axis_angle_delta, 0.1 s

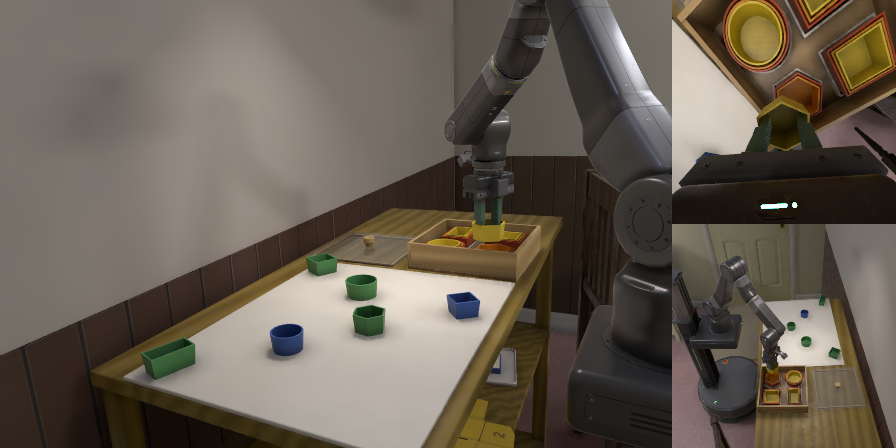R 424 -366 933, 0 0 -100, -47 -88 0, 37. Base. Camera 70 786 1243, 54 -81 -24, -84 -54 -6

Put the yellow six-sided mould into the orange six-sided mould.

position: -0.3 -2.6 -0.7; rotation: 0.02 -0.07 -1.00 0.7; gripper: 3.9
base: 0.0 0.0 0.0
